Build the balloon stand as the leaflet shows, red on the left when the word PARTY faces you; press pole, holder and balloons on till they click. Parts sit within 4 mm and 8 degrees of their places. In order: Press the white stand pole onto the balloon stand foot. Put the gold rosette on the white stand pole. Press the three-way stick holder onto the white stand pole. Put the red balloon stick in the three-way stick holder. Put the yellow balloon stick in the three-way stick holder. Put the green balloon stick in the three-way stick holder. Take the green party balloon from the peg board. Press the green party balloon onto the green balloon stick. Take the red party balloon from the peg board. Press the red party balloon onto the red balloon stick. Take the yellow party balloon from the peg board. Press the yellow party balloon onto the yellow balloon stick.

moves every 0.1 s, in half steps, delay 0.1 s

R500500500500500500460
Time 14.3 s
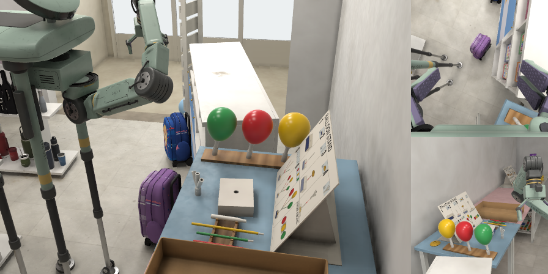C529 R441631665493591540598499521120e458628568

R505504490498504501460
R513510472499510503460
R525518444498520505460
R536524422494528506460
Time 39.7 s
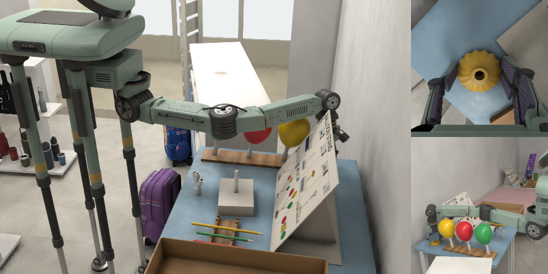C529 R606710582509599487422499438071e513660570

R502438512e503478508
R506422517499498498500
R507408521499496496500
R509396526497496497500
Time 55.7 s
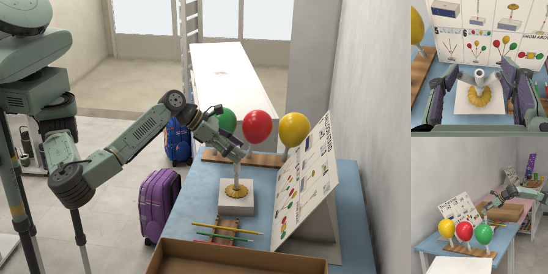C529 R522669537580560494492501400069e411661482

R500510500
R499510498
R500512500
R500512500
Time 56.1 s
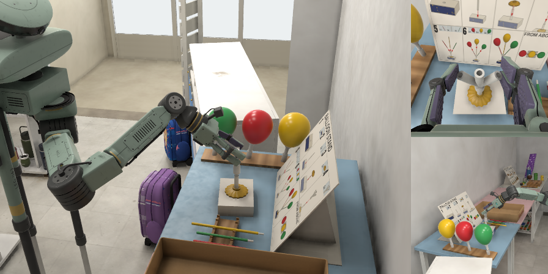C529 R522671537580560494492501400069e411663482

R500512500
R500512500
R502514499
R502514499
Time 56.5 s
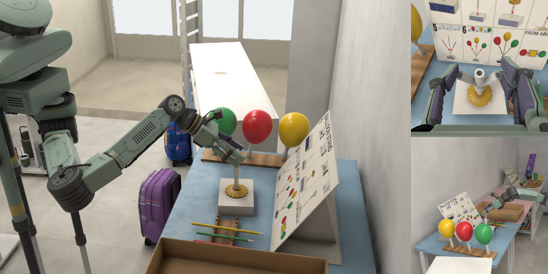C529 R522672537580559494492501400069e411663482

R502512499
R500512500
R500514500
R502502499500500500500
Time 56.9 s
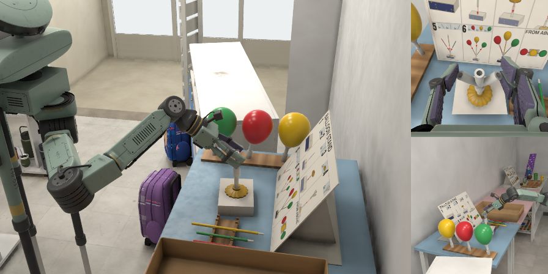C529 R522672537580559494492501400069e411664481

R502500499501500502500
hold
hold
hold
hold
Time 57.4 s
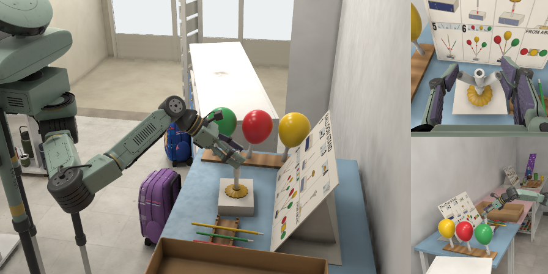C529 R522672537580560494492501400069e411664482

R500498500
R500496500
hold
hold
R500496500500500500523
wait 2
R500500500
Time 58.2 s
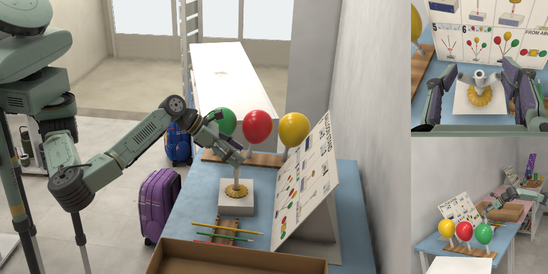C529 R522672537580560494492501400080e411663482

hold
hold
hold
hold
R482488502
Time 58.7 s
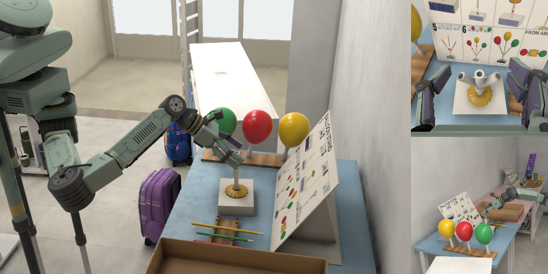C529 R522672537580560494492501400092e411663482

R464476500
R446474485500500506500
R442488461501502515460
R458520434504502522460
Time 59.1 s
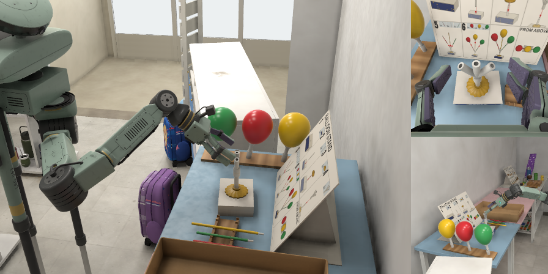C529 R513668534577563494491501400091e404661479

R475550413504504528460
R489564404506504534460
R492566401505506538460
R493564403508508546460
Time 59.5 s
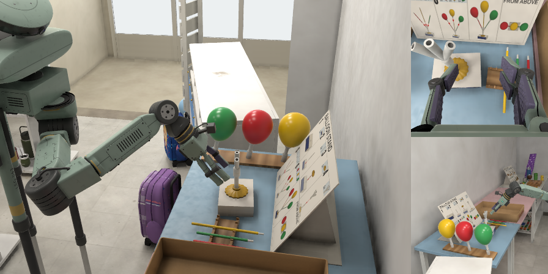C529 R509677517563577494489502401066e398663478

R494562400508508552463
R497558401509508561500
R498552405508510563500
R496544412507510561500
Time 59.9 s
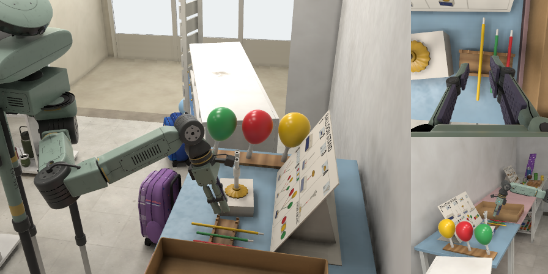C529 R508690497529596497482503402030e404659479

R497540420507508555500
R496530442505506538500
R497518463501504525500e546478528
R498508482498502513500e525478517
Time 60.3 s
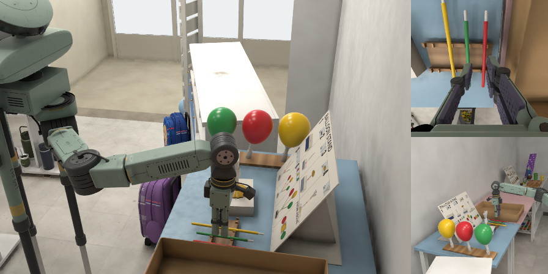C529 R508698482493600503476501403024e423653488

hold
hold
hold
R499516498
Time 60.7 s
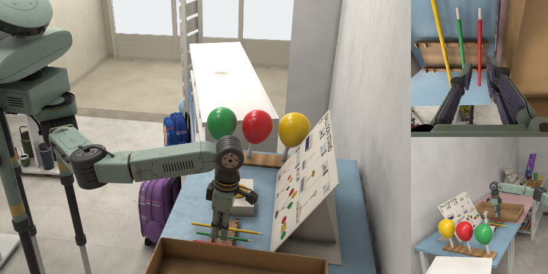C529 R508698481491600502476500403024e424651489

R497534499
R496550499
R496554501
R496546501
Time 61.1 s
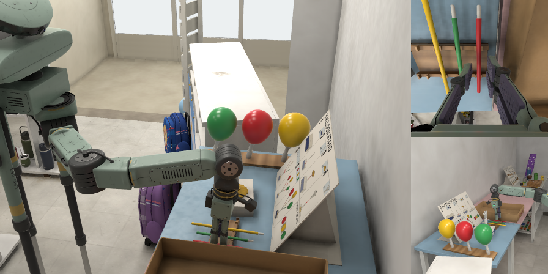C529 R507707481491600502476500403024e423656488

R498530501500500500476
R500516500
R500506500
hold
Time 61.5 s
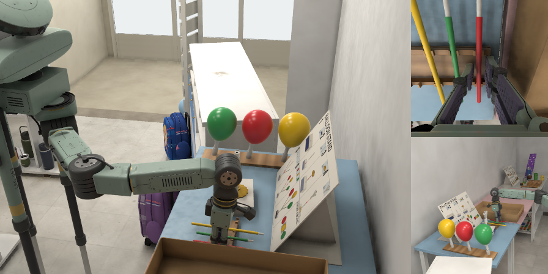C529 R507711481491600502476500403015e422658487

hold
hold
hold
hold
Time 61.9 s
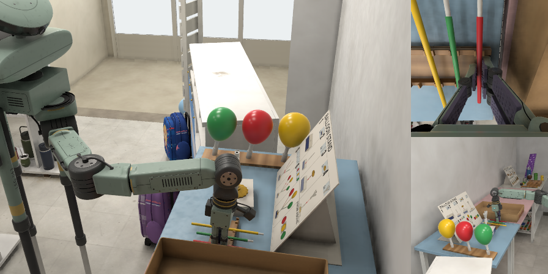C529 R507711481491600502476500403006e422658487

R500482500
R501464502499500498500
R500450513496496489500
R501444527494488477500
